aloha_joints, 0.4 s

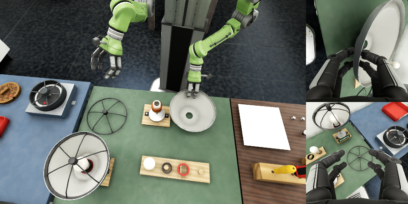R joints -4 -53 78 99 131 103 -101, 478 -245 340, 62 -25 -74, -38 -93 0, 57, tips 18 -37 146, 18 36 147, -18 36 147, -18 -36 147. L joints -38 -46 14 116 129 74 37, 320 151 77, 57 12 -81, 80 16 58, 0, tips 18 5 145, 18 -6 146, -18 -5 145, -18 6 146. Torso joints 817. Base. Camera 845 98 890, -46 -16 -88, -29 96 -2
[-0.665, -0.805, 0.252, 2.033, 2.256, 1.298, 0.653, 0.00, 0.018, 0.005, 0.145, 0.018, -0.006, 0.146, -0.018, -0.005, 0.145, -0.018, 0.006, 0.146, -0.062, -0.923, 1.366, 1.729, 2.285, 1.804, -1.765, 0.45, 0.018, -0.037, 0.146, 0.018, 0.036, 0.147, -0.018, 0.036, 0.147, -0.018, -0.036, 0.147, 0.817, 0.000, 0.000, 0.000]

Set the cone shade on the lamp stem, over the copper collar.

[-0.888, -0.919, 0.283, 2.173, 2.074, 1.455, 0.779, 0.00, 0.019, -0.032, 0.113, 0.018, 0.044, 0.093, -0.018, 0.044, 0.095, -0.018, -0.045, 0.092, -0.063, -0.923, 1.366, 1.729, 2.285, 1.803, -1.765, 0.46, 0.018, -0.038, 0.146, 0.018, 0.037, 0.147, -0.018, 0.037, 0.147, -0.018, -0.037, 0.147, 0.817, 0.000, 0.000, 0.000]
